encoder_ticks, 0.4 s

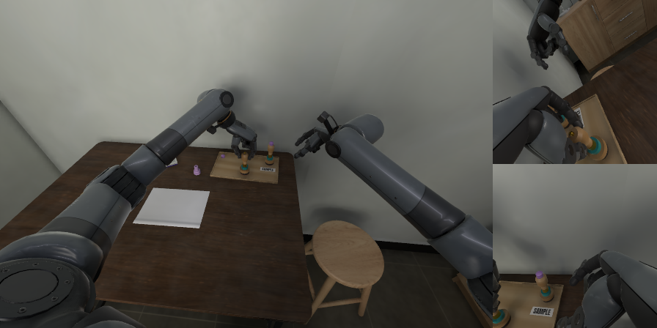R joints 59 31 -49 84 55 -54 69, 699 53 142, -9 62 -78, 100 3 -8, 31, tips 17 13 124, 26 79 125, 6 44 75, -13 40 67. L joints 48 45 -25 77 83 -81 -43, 663 236 92, -1 1 -100, -39 92 1, 9, tips 16 -28 123, 25 -63 125, 6 -45 63, -14 -43 56. Torso joints 540. Base. Head 21 41. Camera 129 31 553, 70 26 -66, 35 -94 0
2717,2398,1495,3003,2672,1429,2830,31,17,13,124,26,79,125,6,44,75,-13,40,67,2589,2563,1769,2921,2995,1123,1553,9,16,-28,123,25,-63,125,6,-45,63,-14,-43,56,540,0,0,2048,2283,2518

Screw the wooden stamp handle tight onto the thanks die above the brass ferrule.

2717,2398,1495,3003,2671,1430,2830,32,17,13,124,26,79,125,6,43,75,-13,40,66,2454,2596,1736,3179,2589,1235,2294,0,24,-59,111,22,-33,110,6,-44,64,-13,-43,56,541,0,0,2048,2284,2517
